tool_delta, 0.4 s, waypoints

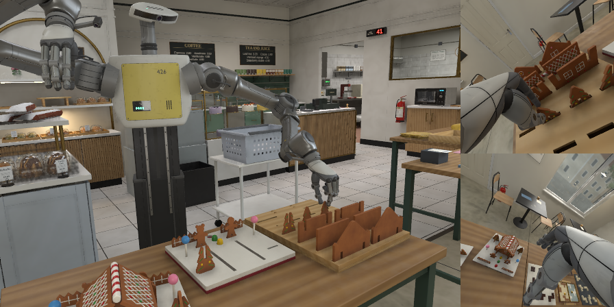R -386 -25 822, 0 100 0, 23 0 -97, 104, tips 9 -10 133, 25 112 135, 7 113 135, -11 113 131. L 323 407 1152, 4 100 -4, -59 6 81, 8, tips 16 -34 134, 16 -67 136, 7 -48 80, -11 -43 71. Base. Camera 1298, -1 19 98, 100 4 0

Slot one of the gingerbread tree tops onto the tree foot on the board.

L500500501500500500492t502491500i502512499m500500500r500500500 B500500500
